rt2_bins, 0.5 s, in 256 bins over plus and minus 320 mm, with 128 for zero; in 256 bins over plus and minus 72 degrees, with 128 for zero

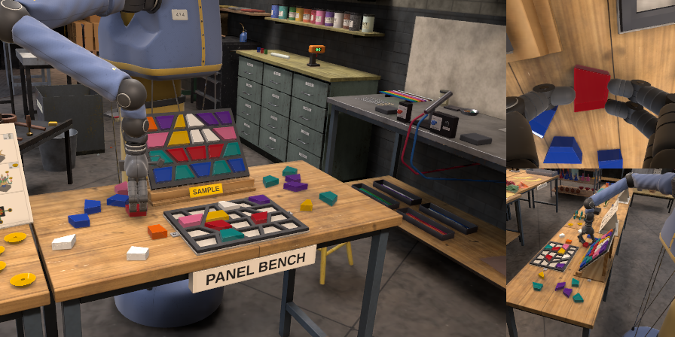R 623 -540 22, 2 -1 -100, 89 -45 2, 39, tips 0 -31 159, 15 31 160, -15 30 160. Base. Camera 1917 -1291 693, -68 65 -34, 68 74 6

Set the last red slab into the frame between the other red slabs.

0 132 131 139 128 128 129 215 128 129 128 128 127 128 128 127 128 128 128 128
